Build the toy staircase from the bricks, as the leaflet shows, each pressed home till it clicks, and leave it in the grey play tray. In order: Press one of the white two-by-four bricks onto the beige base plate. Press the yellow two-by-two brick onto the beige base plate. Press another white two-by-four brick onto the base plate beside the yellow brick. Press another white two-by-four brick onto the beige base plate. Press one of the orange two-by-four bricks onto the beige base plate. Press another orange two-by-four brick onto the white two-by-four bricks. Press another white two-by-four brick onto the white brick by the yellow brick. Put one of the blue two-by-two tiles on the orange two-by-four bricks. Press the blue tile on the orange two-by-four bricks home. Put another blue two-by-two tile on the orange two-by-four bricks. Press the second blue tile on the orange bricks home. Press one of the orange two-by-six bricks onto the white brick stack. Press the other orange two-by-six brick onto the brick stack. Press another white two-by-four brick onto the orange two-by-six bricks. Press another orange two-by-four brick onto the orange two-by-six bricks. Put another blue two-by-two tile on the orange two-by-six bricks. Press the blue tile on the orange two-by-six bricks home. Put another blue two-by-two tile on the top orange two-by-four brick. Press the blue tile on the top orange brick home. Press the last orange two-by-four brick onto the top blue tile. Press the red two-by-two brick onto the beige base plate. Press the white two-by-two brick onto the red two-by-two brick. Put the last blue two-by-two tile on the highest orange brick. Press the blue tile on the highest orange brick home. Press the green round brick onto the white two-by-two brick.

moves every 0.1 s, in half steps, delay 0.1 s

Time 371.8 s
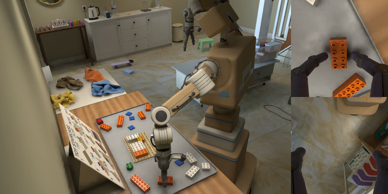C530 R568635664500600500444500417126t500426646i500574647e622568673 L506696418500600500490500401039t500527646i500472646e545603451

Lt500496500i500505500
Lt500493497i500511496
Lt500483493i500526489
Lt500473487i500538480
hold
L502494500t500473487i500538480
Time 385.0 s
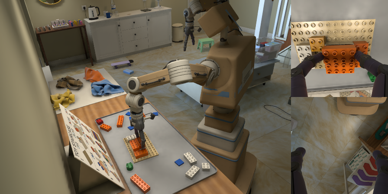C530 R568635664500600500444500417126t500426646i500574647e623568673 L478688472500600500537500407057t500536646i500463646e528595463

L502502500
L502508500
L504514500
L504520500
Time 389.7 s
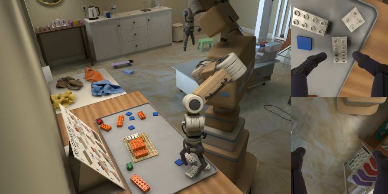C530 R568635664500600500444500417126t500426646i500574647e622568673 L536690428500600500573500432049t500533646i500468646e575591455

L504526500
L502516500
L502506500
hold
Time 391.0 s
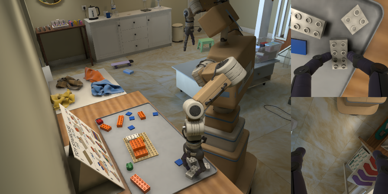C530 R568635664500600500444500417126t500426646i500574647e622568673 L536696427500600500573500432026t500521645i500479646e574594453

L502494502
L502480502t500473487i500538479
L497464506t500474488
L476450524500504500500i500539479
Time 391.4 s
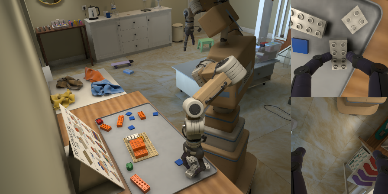C530 R568635664500600500444500417126t500426646i500574647e622568673 L536693428500600500573500432025t500520645i500479646e575593454

L451446544500510500500
L431458564500514500500
L418474575500516500500
L414484577500516500500
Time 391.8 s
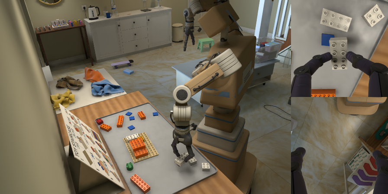C530 R568635664500600500444500417126t500426646i500574647e622568673 L524684438500600499568499426025t500520645i500479646e570587457

L410484582502516500500
L410484582502518502500
L414484579502518502500
L412486580502516502500
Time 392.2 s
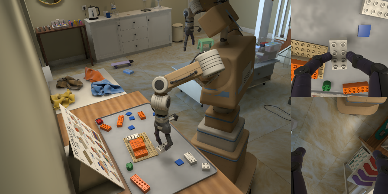C530 R568635664500600500444500417126t500426646i500574647e622568673 L504681456501600499558499418025t500520645i500479646e556586458

L412490580500516502500
L412494580500518502500
L412496580500518502500
L414500577500516502500
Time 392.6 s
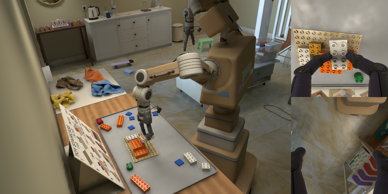C530 R568635664500600500444500417126t500426646i500574647e622568673 L485680473501600499547499412025t500520645i500479646e537588462

L422504573502514502500e416510553
L441518557502512502500
L455530544502510502500
L476530522
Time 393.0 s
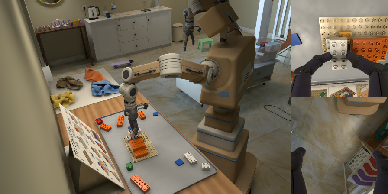C530 R568635664500600500444500417126t500426646i500574647e623568673 L470683487501600500538499407025t500520645i500479646e520591472

L493522507
L500510502
L502500502
hold
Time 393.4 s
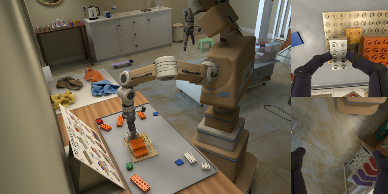C530 R568635664500600500444500417126t500426646i500574647e623568673 L467688489501600500537500407025t500520645i500479646e515594474

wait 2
L502498500
L500500500500502502500
hold
L504500500
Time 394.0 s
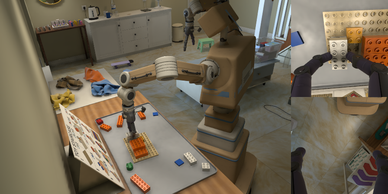C530 R568635664500600500444500417126t500426646i500574647e623568673 L467688489500600501536500407025t500520645i500479646e515595473

L504508500
L504514500
L504520500
L504526500500500498500
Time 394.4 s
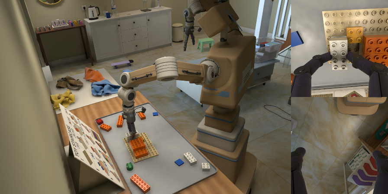C530 R568635664500600500444500417126t500426646i500574647e622568673 L467689489499600500536501407024t500520645i500479646e515595473

L504526500
Li500537482
L504512498
L506502498
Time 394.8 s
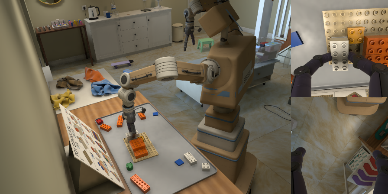C530 R568635665500600500444500417126t500426646i500574647e622568673 L467690489499600500536500407024t500521645i500481644e515596474

L506500498
hold
hold
hold
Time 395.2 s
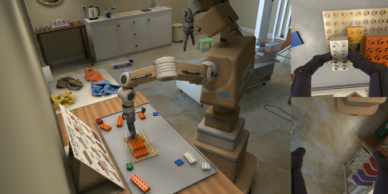C530 R568635664500600500444500417126t500426646i500574647e622568673 L467689489500600501536501407025t500521645i500480645e515595473

L504496500
L502492500
L502492500
L504494502i500538480
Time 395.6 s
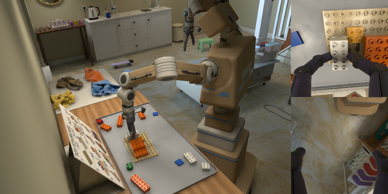C530 R568635664500600500444500417126t500426646i500574647e622568673 L466689489500600501536500407025t500521645i500480645e515595474

hold
L504496500
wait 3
L504498502
L504500502
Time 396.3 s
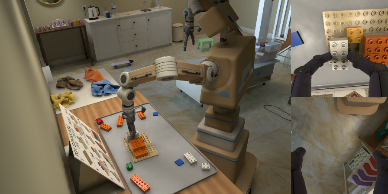C530 R568635664500600500444500417126t500426646i500574647e623568673 L467689489500600500536500407025t500521645i500480645e515595474

hold
L504502500
L504508500
L502514502
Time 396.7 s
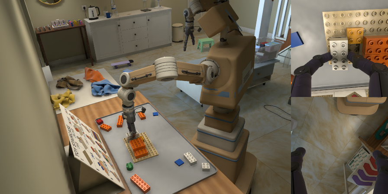C530 R568635664500600500444500417126t500426646i500574647e623568673 L467689489500600500536500407025t500521645i500480645e515595473

L502520500
L504526500
hold
Li500536482
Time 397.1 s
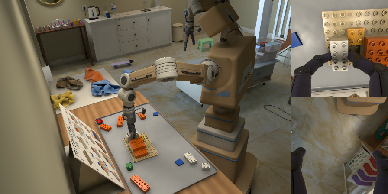C530 R568635664500600500444500417126t500426646i500574647e622568673 L467691489500600500536500407024t500521645i500481644e514596473

L504508500
L504498500
L504498500
hold
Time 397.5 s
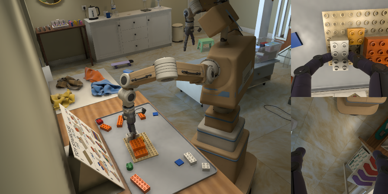C530 R568635664500600500444500417126t500426646i500574647e622568673 L467690489500600500536500407025t500522645i500481644e515596473

hold
L504498500t500485495i500520493
L502496500t500501500i500501500
Lt500502500i500498500
L504494500t500504500i500496500
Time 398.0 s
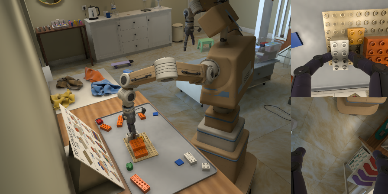C530 R568635664500600500444500417126t500426646i500574647e622568673 L467690489500600501536500407028t500524646i500479645e515596473

L504482500t500505500i500494500
L504468500t500506500i500492501
L504466502t500504500i500494501
L502472502
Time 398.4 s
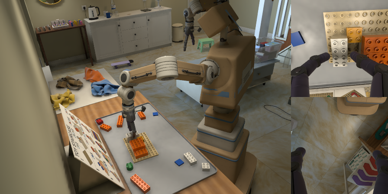C530 R568635664500600500444500417126t500426646i500574647e623568673 L467686489500600500536500407040t500530646i500473646e516594473

L502484500
hold
hold
hold
Lt500502501i500497501
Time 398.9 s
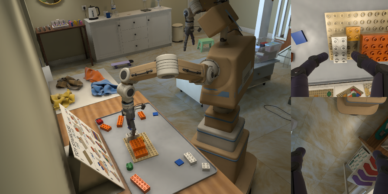C530 R568635664500600500444500417126t500426646i500574647e623568673 L467684489500600500536500407043t500530646i500471646e516592474

Lt500513504i500487504
Lt500528504i500471504
Lt500535501i500462500
Lt500529497i500468496
Li500481496
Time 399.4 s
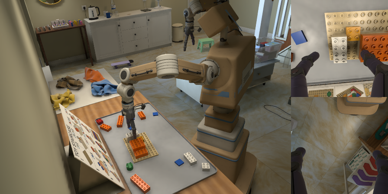C530 R568635664500600500444500417126t500426646i500574647e623568673 L467684489500600500536500407107t500562650i500439650e516592474

Lt500510497
hold
Lt500502499
L504496502t500495500i500505500
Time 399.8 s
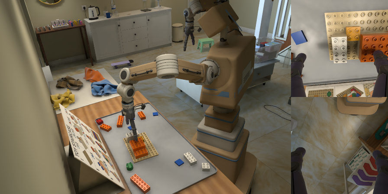C530 R568635664500600500444500417126t500426646i500574647e623568673 L467684489500600500536500407126t500575646i500426647e516592474

L503492510500498500500t500487500i500512500
L500488520500496500500t500487500i500512500
L497488534500492500500t500489500i500511500
L494490547500488500500t500493500i500511500
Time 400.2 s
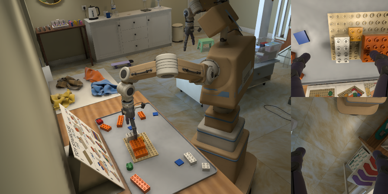C530 R568635664500600500444500417126t500426646i500574647e623568673 L467683491500600500537500407111t500564646i500436647e516592475

L493494559500484500500t500495500i500511500
L492498569500482500500t500496500i500511500
L492504573500480500500t500494500i500511499
L492512571500482500500t500493500i500511494
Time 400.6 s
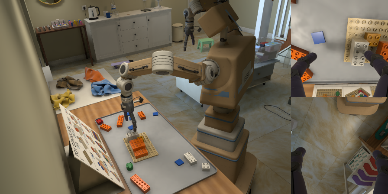C530 R568635664500600500444500417126t500426646i500574647e623568673 L464682503500600500547499412091t500556646i500449647e511591482

L494522555502486502500t500492500i500512490
L497530534502492502500t500492499i500513485
L499534516502494502500t500492496i500509489
L501530508t500492493i500503494
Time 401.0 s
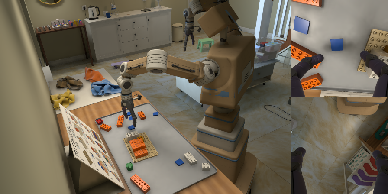C530 R568635664500600500444500417126t500426646i500574647e623568673 L463688515500600499556499417066t500547646i500465637e506593489

L502524504t500492490i500501498
L504516502t500489488i500499500
L504508502t500490497i500506498
L502500500500500500500t500503503i500501500
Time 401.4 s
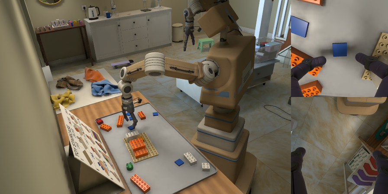C530 R568635664500600500444500417126t500426646i500574647e623568673 L463694516500600500558500418047t500533634i500469631e504596490

L502496500t500502500
Lt500500494
Lt500496493i500499500
Lt500495498i500509497
L502498500t500499500i500499500
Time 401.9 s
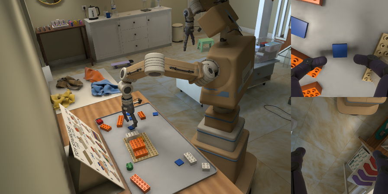C530 R568635664500600500444500417126t500426646i500574647e623568673 L463694516500600500558500418045t500532631i500470631e504596490

L504510500t500499500i500503499
L506524498t500501499i500495501
L506530498
L504528500
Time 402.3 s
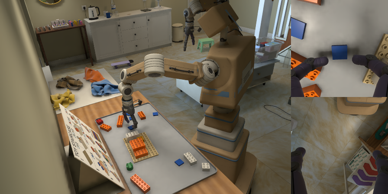C530 R568635664500600500444500417126t500426646i500574647e623568673 L463698516500600500558500418042t500530630i500472630e502598490

L504520500
L504510500
L502504500
hold
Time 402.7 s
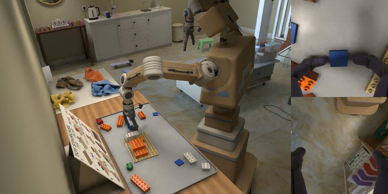C530 R568635664500600500444500417126t500426646i500574647e623568673 L463702516500600500558500418044t500531630i500470630e502600490

L502500500t500499500i500500501
hold
Lt500493500i500504501
Lt500486501i500511501
Li500511501
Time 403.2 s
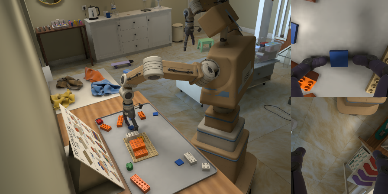C530 R568635664500600500444500417126t500426646i500574647e622568673 L463702516500600500558500418042t500530630i500471630e502600490

Lt500491500i500512500
Lt500501498i500506497
Lt500495494i500516491
L504500498t500489491i500523485
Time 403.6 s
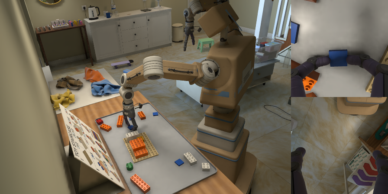C530 R568635664500600500444500417126t500426646i500574647e622568673 L463702516500600500558500418027t500520630i500477631e502600490

L504484498t500488493i500521488
L506464496500498500500t500484493i500523488
L509442483500488500500
L513428463500476500500i500523488
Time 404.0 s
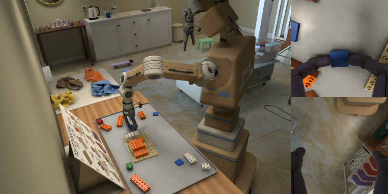C530 R568635664500600500444500417126t500426646i500574647e623568673 L463699515500600500558500419026t500522629i500479629e503599489

L519436440500460500500t500484491i500524487
L524454424500448500500
L525472416498444500500
L527484413498442498500e536510451
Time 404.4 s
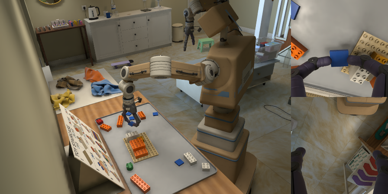C530 R568635664500600500444500417126t500426646i500574647e623568673 L466687504500600501577501437025t500521630i500479630e511596478

L529492411498442498500e537500461
L529494413498442500500e538492469
L529496413498440500500e538494471
L529496411498440500500
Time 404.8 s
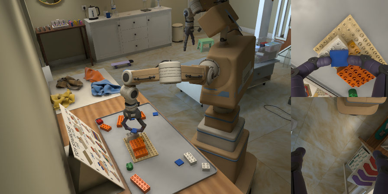C530 R568635664500600500444500417126t500426646i500574647e623568673 L471686485500600501597500475025t500521630i500479630e520597467

L527498415498444498500
L525498420498448498500
L523500434498456500500
L518502446498464500500
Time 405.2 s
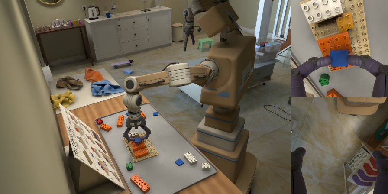C530 R568635664500600500444500417126t500426646i500574647e623568673 L477686467500600501599499517025t500521630i500479630e528598461

L513506465498476500500
L508508481498486500500
L505506492
hold
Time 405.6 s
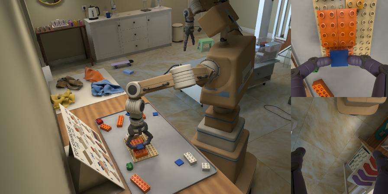C530 R568635664500600500444500417126t500426646i500574647e623568673 L479688459500600500593500536025t500521630i500479630e530599459

hold
hold
L502504504
L502512504
L502518504
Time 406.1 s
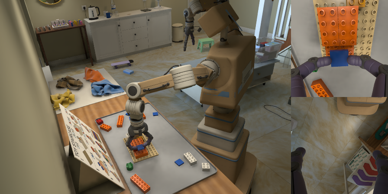C530 R568635664500600500444500417126t500426646i500574647e622568673 L479689458500600500593500536025t500521630i500479630e530599459

L502520504
L502516502
L502510502
hold
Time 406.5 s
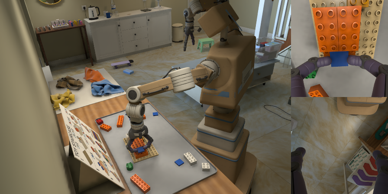C530 R568635664500600500444500417126t500426646i500574647e622568673 L479694459500600500593500536025t500521630i500479630e529602458

hold
hold
L502498500
L502500502
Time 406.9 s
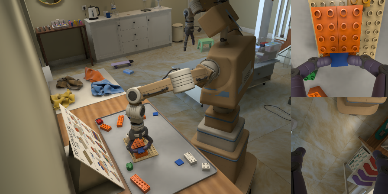C530 R568635664500600500444500417126t500426646i500574647e623568673 L479694459500600500593500536025t500521630i500479630e529602458

hold
L504500500
L504502500
L502504500
